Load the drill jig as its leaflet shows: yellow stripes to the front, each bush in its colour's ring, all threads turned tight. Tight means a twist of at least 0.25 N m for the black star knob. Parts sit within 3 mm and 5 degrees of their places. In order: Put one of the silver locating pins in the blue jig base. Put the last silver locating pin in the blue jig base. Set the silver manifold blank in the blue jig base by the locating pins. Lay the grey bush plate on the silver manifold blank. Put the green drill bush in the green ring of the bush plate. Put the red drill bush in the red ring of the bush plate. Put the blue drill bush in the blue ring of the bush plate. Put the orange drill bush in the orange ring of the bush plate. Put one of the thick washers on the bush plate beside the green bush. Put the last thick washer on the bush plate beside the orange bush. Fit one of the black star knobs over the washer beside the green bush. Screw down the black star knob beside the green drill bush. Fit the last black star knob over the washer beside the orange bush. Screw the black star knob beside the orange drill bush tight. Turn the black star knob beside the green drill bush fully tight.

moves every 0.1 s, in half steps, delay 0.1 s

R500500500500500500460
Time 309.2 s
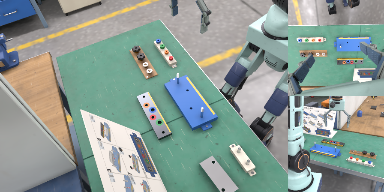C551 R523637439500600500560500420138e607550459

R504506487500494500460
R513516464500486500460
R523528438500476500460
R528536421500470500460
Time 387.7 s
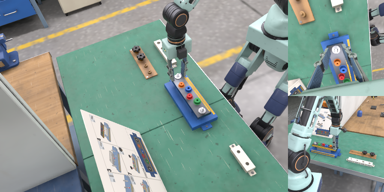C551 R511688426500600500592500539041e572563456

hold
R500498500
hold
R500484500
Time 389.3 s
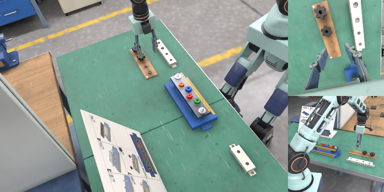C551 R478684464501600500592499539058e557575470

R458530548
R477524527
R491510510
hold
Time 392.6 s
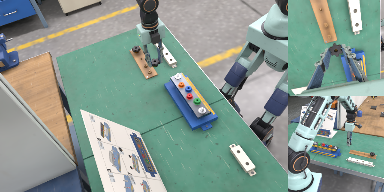C551 R490681440499600500592500539037e564569461

R556484406
R556484404
R558484405
R558484405
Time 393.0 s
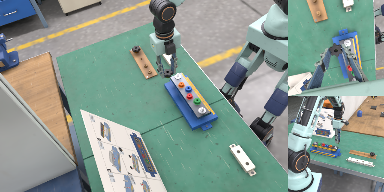C551 R502678419500600501592500539037e570565453

R558484407
R558484407
R558484407
R558484405
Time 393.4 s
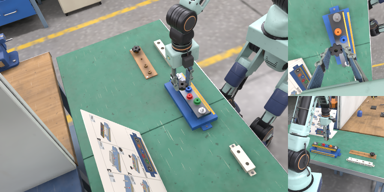C551 R515674399500600501592500539037e576563446

R555486410
R544500430
R530512451
R513512477
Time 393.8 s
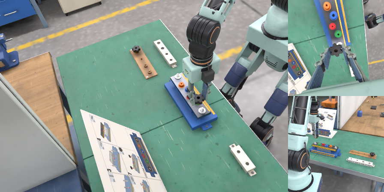C551 R526672380500600501592500539037e578563438

R504504493498500499500
hold
hold
R502510513
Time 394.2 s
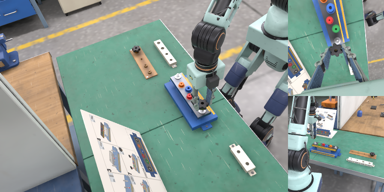C551 R528674377500600500592500539037e578564437

R505520525
R504524520
R503522509
R501520502
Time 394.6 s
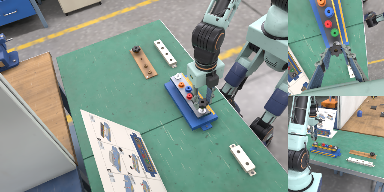C551 R529677380500600500592500539037e578563438

R502516501
R500514500
R499518502
R499512502
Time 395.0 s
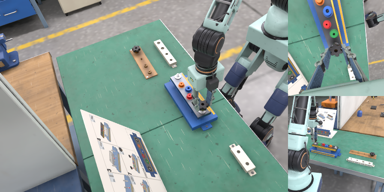C551 R529681380500600500592500539037e577564437

R499504502
hold
hold
R499504502500542500500
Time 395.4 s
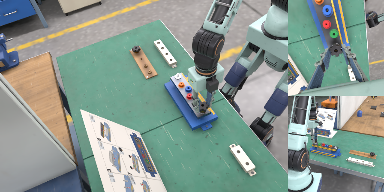C551 R529682380500600500592500539037e577565437

R499504502500586500500
R499504502500602500500
R499504502500602500500
R499504502500604500500
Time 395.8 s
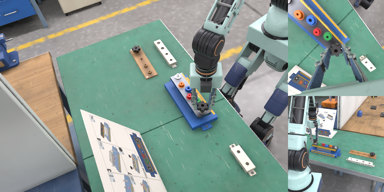C551 R529682380500600500599500490037e579564434

R499504502500604500500
R499504502500602500500e510500488
R499504502500602500500
R499504504500600500500
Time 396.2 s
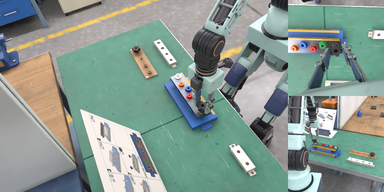C551 R529682380500600500556500417037e582564431

R499504502500604500500
R499504502500604500500
R499504502500602500500
R499504502500604500500
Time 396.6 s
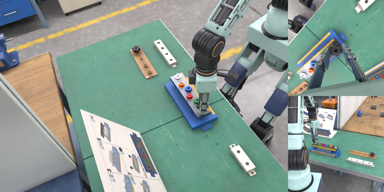C551 R529682380500600500483500401037e586564427

R499504502500604500500
R499504502500602500500
R498504501500604500500
R498504501500602500500
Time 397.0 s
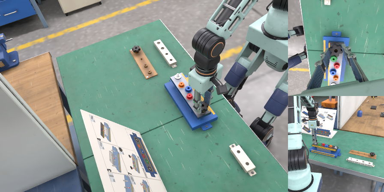C551 R529682380500600500425500434037e589565423

R498504501499602502500
R498504501499602502500
R498504501500596500500
R498504501500558500500
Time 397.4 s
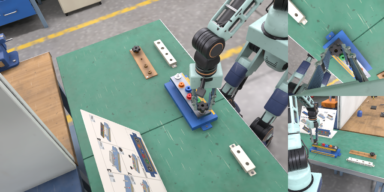C551 R530683380500600500401500514037e593566418

R498502501499522502500
hold
hold
R498504501500500500516
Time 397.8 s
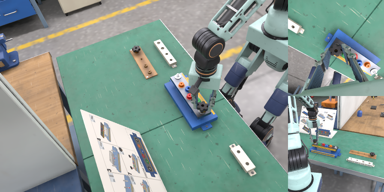C551 R530683380500600500405500531037e594566417

R498502501
hold
R500498500499500502500
hold
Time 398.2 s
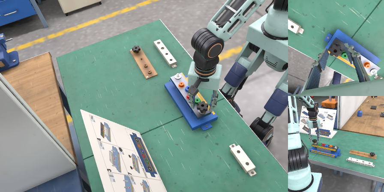C551 R529683380500600500405500531054e594566417

hold
R500500500500494500500
R500498500500456500500
R500500500500416500500
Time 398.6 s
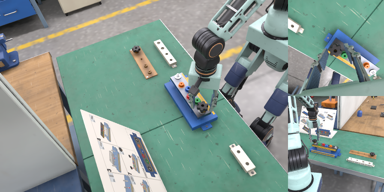C551 R529683380500600500403500525054e594566417

R500500500500396500500
R500500500500394500500
R500500500500396500500
R500500500500394500500
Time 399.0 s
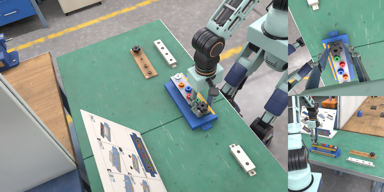C551 R529683380500600500413500450054e591565421

R500500500500396500500
R502500501500396500500
R502500501500394500500
R500500500500394500500
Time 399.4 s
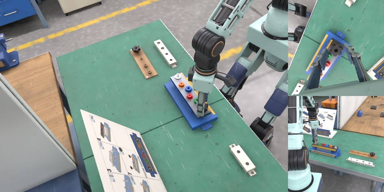C551 R529683381500600500476500403054e587564426

R500500500500396500500
R500500500500394500500
R500500500502394501500
R500500500502394501500
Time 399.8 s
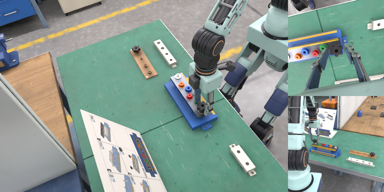C551 R529683381500600500553500415054e583564430

R501500498500394500500
R500500500500396500500
R500500500500396500500
R500500500500394500500
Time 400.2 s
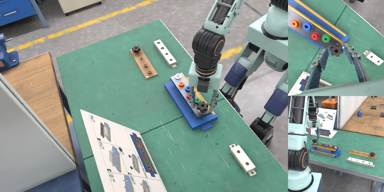C551 R529682381499600500598500480054e580564434

R500500500500396500500
R500502500500394500500
R500502500500394500500
R500500500500394500500
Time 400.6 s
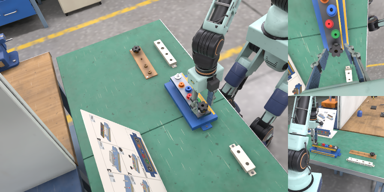C551 R529683381500600500582500557054e576565438

R500498500500396500500
R500500500500396500500
R500502500500394500500
R501500498500402500500
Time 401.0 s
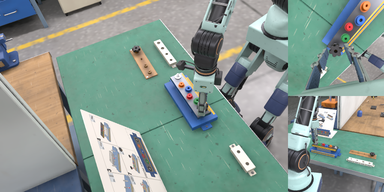C551 R529683381500600500517500599054e571567442

R500500500500438500500
R500500500500480500500
hold
hold
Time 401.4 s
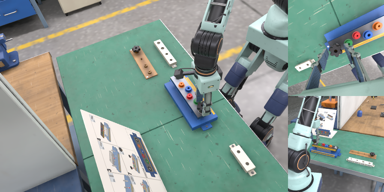C551 R529683380500600500478500598054e568568445

R500500500500502500460
R500500500500502500460
R500500500500500500460
R500500500500500500460
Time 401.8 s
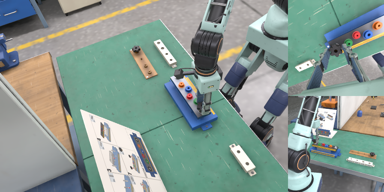C551 R529683380500600500479500598038e568568445

R499500502500500500490
R499500502500500500490
R499500502500508500490
R499500502500544500500
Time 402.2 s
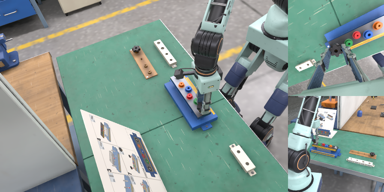C551 R529683380500600500480500598037e568568445

R499500502500584500500
R499500502500602500500
R499500502500604500500
R499500502500608500500
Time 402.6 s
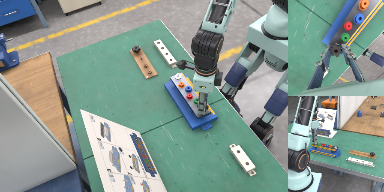C551 R529683380500600500540500592037e571566442

R499500502500606500500
R499500502500602500500
R499500502500604500500
R499500502500604500500
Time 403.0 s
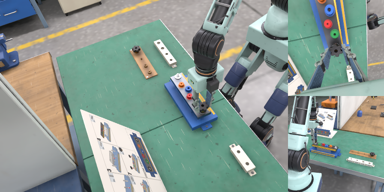C551 R529683380500600500594500535037e576565437

R499500502500604500500
R499500502500604500500
R498500501500604500500
R498500501500604500500
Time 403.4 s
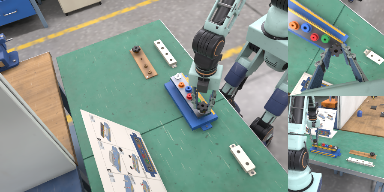C551 R529683380500600500594500466037e580564433

R498500501500604500500
R498500501500606500500
R498500501500606500500
R498500501500604500500
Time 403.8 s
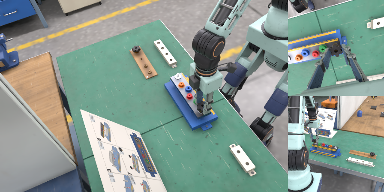C551 R530683380500600500532500405037e584564429

R498500501500606500500
R497500503500604500500
R497500503500606500500
R497500503500606500500
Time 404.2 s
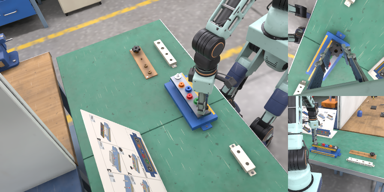C551 R530683380500600500454500411037e587564425

R497500503500604500500
R497500503499604502500
R497500503499604502500
R497500503500604500500
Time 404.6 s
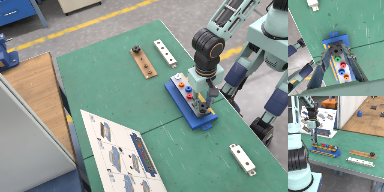C551 R530683380500600500405500470037e591565420

R497500503500598500500
R497500503499562502500
hold
hold
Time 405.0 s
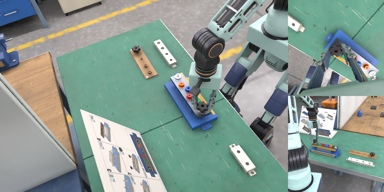C551 R530683380500600499404501527037e594566417

hold
R497500503502500501517
hold
hold
hold
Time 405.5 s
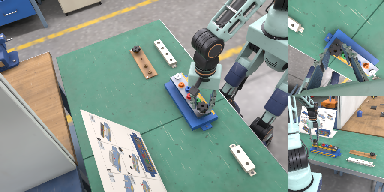C551 R529683381500600500404500527047e594566416

hold
hold
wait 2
R500500500500476500500
R500500500500432500500
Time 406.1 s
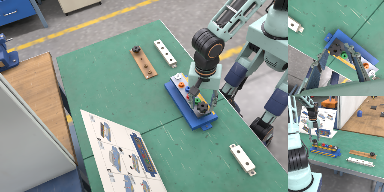C551 R529683381500600500404500527054e594566416

R500500500500404500500
R502500501500396500500
R502500501500394500500
R500498500500396500500
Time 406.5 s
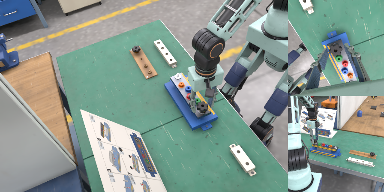C551 R529683380500600500407500464054e591565420

R500500500500394500500
R500500500500396500500
R500500500501396498500
R500500500501396498500
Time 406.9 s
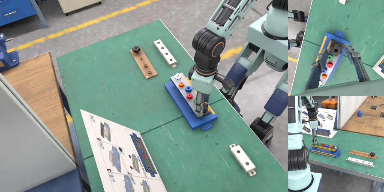C551 R529683381499600500461500408054e588564425

R500500500500392500500
R500500500500394500500
R500500500500396500500
R500500500500394500500
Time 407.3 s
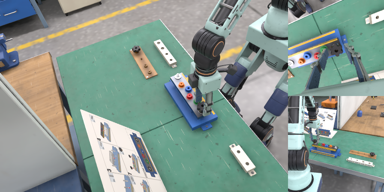C551 R529683381500600500539500408054e584564429

R500500500500394500500
R500500500500396500500
R500500500500394500500
R500500500500394500500
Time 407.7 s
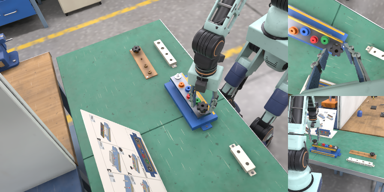C551 R529683380500600500594500465054e580564433

R500502500500396500500
R500502500500396500500
R500500500500394500500
R500500500500394500500
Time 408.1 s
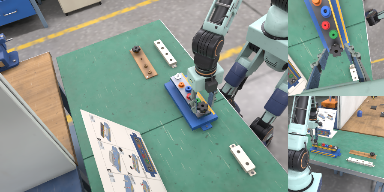C551 R529683381500600500590500543054e576565437

R500500500500394500500
R500500500500396500500
R500500500500396500500
R500500500500394500500
